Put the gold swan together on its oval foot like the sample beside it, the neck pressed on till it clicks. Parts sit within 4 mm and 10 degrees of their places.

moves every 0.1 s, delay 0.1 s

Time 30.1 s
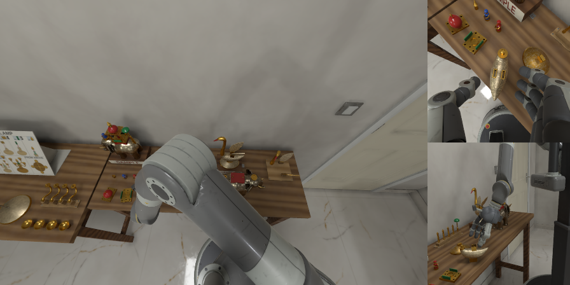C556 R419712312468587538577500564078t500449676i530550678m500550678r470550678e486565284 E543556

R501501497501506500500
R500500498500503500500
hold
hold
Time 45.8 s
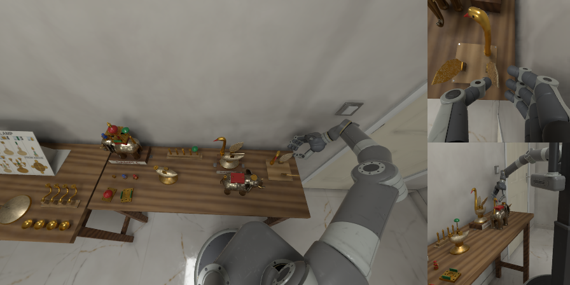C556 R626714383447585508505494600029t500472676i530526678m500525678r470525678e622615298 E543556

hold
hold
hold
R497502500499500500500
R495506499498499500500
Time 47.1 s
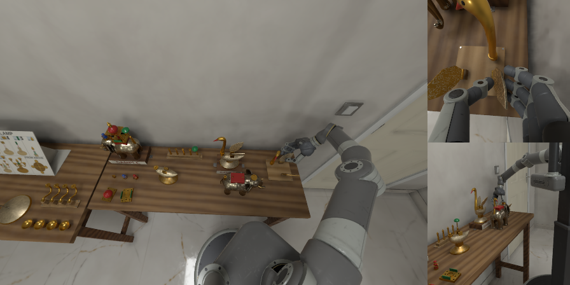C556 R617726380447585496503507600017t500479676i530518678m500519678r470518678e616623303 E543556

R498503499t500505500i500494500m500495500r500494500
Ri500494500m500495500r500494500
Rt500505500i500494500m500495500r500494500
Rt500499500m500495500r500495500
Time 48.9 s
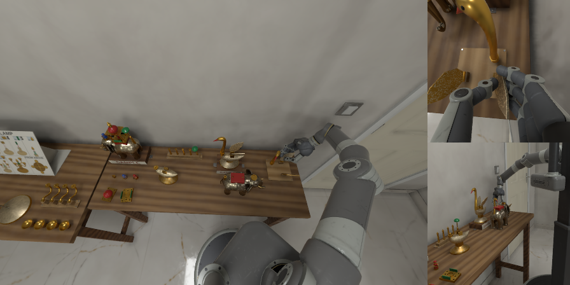C556 R616725379447585494503509600000t500488675i530503676m500512678r470505677e615623304 E543556

R500476487501501500500t500511495i500501501m500488495r500496499e518465482
R499470479501502500500i500502501m500487495e522457474
R497466473501502500500t500513494m500486494r500495498e520451470
R491463470501502500500t500514493i500500499m500485494r500494498e516448467
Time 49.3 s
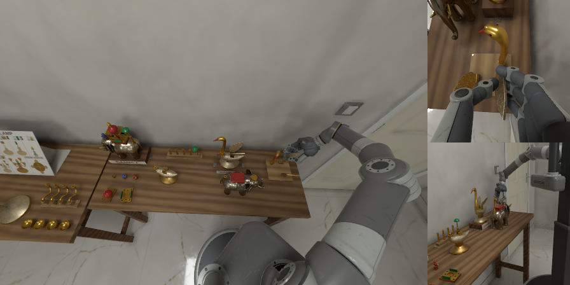C556 R616714373447585496506508600000t500489675i530502676m500512678r470504677e622608296 E543556

R485462468500502500500t500515492m500484493r500494497
R479463469500502500500i500499500
R473464473501502500500r500494497
R467468476500502501500
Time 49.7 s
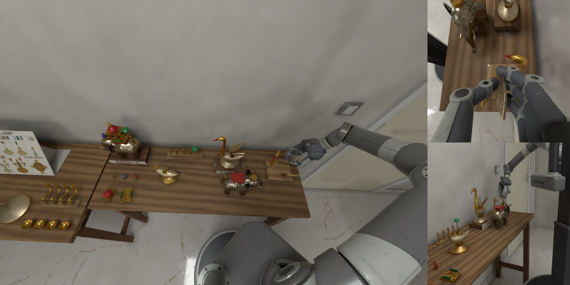C556 R608697359448586500509506599000t500489674i530502676m500512678r470504676e627584282 E543556

R462470479500502501500
R458474482500502500500
R455477485500502500500
R453480488501501501500
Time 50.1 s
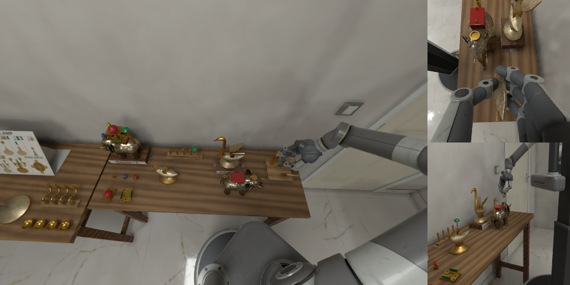C556 R591685350449586503513505599000t500489674i530502676m500512678r470504676e623566272 E543556

R452483491501501501500t500515493i500501501m500483493e487478492
R450485493500502500500e485481497
R449487494500502500500e483482501
R448490496
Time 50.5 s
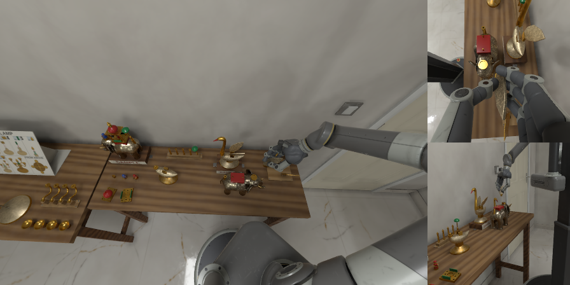C556 R569678347449586505516503599000t500489675i530503677m500512678r470504676e615555269 E543556

R448492497501502501500
R448493499
R448495499501501500500
R447497500501502500500
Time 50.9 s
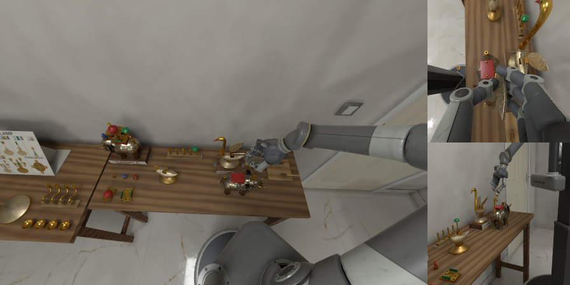C556 R545675346449586507518502598000t500489675i530503677m500512678r470503676e607549272 E543556

R448498501501502500500m500482492r500495498
R448500502501502500500
R448501503
R448503503501501500500
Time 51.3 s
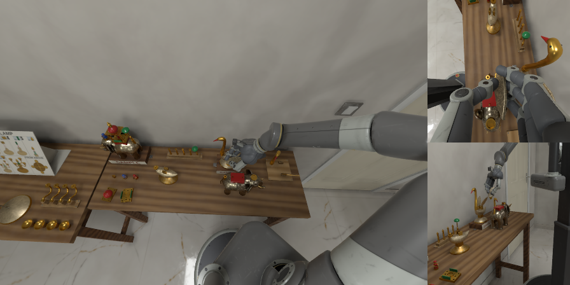C556 R521675346450586509521501598000t500489675i530503677m500512678r470504676e595545280 E543556

R448505503501502500500
R448506503501502500500
R448507504
R449509505501502500500
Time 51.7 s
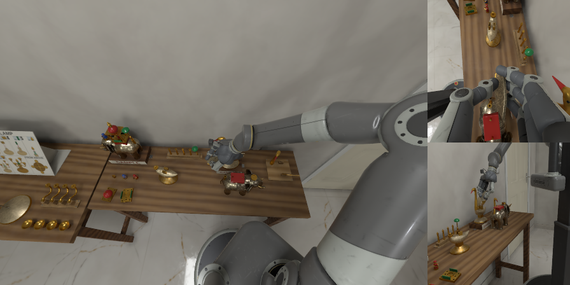C556 R498677348451586511523501597000t500489675i530503677m500512678r470504676e581545290 E543556

R450511505
R450513505501501499500
R450515505501502499500
R451518505502502500500
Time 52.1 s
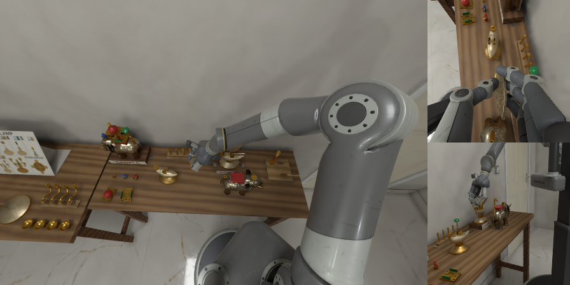C556 R475683351451587512525500597000t500489675i530503677m500512678r470504676e562548300 E543556

R454519505m500481491
R460519505501501500500
R466517504501502500500
R476512503
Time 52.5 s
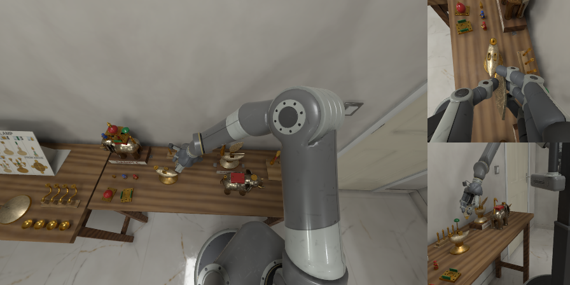C556 R455692353452586514527499596000t500489675i530502677m500512678r470504676e543555307 E543556

R486507502
R495503501
hold
hold
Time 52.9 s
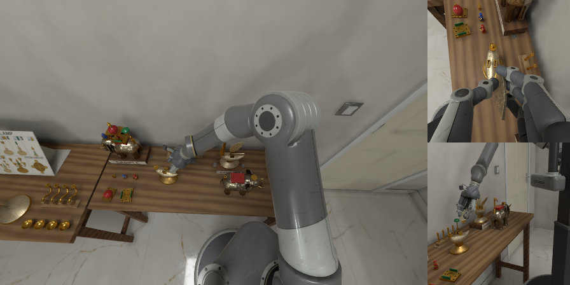C556 R449695354452586515528498596000t500489675i530502677m500512678r470504676e535559309 E543556

hold
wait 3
R495501501499499497500i500502501m500480491
R490503503498497495500
R483505505497495493500
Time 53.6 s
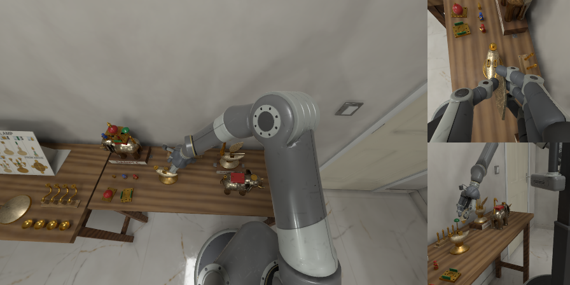C556 R448695354453587514527499596000t500489675i530503677m500512678r470504676e533558308 E543556

R480506507496494491500
R479505507496494490500
R479506506496494490500
R483504505497495492500
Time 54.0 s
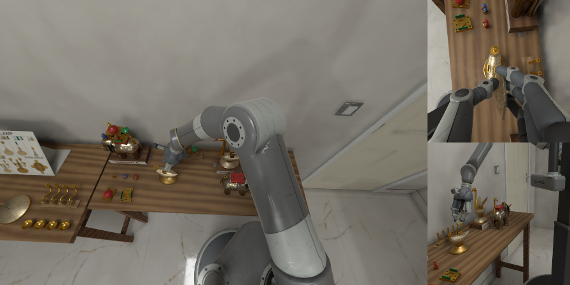C556 R441698356464593505518502598000t500489675i530503677m500512678r470503676e519563307 E543556

R488504504498496494500
R495504502
R499505500
R500505499
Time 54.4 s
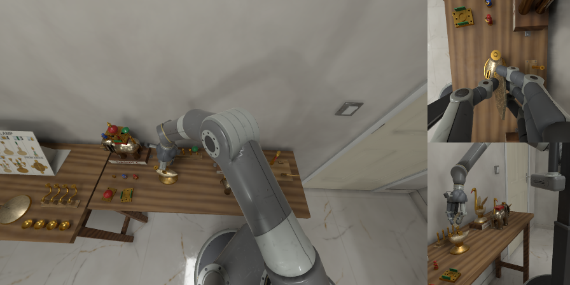C556 R435700358472596500513504599000t500489675i530503677m500512678r470503676e509569307 E543556

R500504499m500480490r500496499
R500503498
R499503497
R498503497
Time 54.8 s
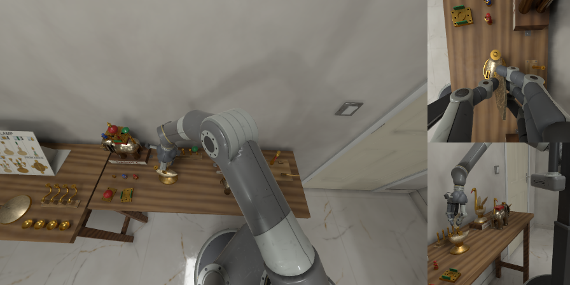C556 R435701358472596500513503599000t500489675i530503677m500512678r470504677e509570307 E543556

R498504497
R498505497500500503500
R499506498501500507500
R503507499502500510500
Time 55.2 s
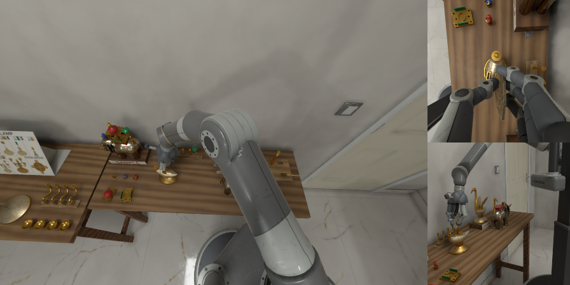C556 R434701358470595501513503599000t500489674i530503677m500512678r470504677e510570307 E543556

R506508499503500511500
R507506499503500510500t500513494m500478490r500495497
R505507498502500507500
R503507498501500504500
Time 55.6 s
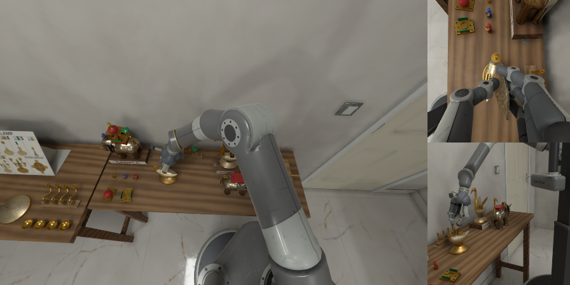C556 R436702358456590505512501599000t500490674i530504678m500513678r470504677e521570313 E543556

hold
hold
hold
R500503499
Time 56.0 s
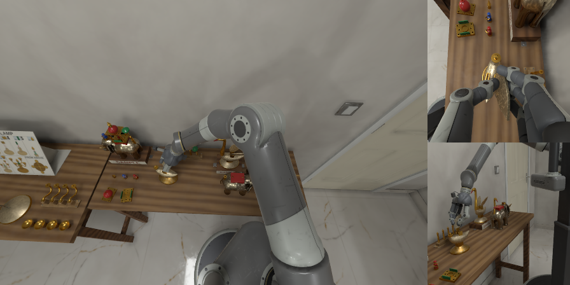C556 R436703357453588506512500599000t500490674i530504678m500513678r470504677e525570314 E543556

R500499499499500499500
R499496499500501496500
R498492500501502492500
R496492501501502491500
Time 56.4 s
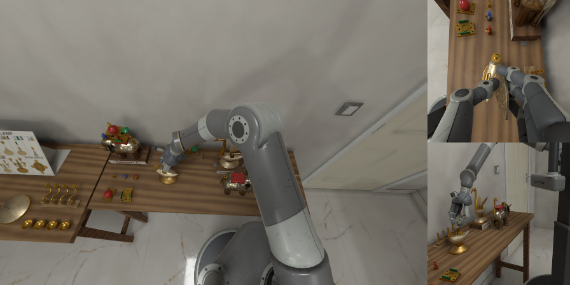C556 R436702357455589506513500599000t500490674i530504678m500513678r470504677e523569312 E543556

R495495502501502492500
R498497502501502495500
R500498500501501498500
hold
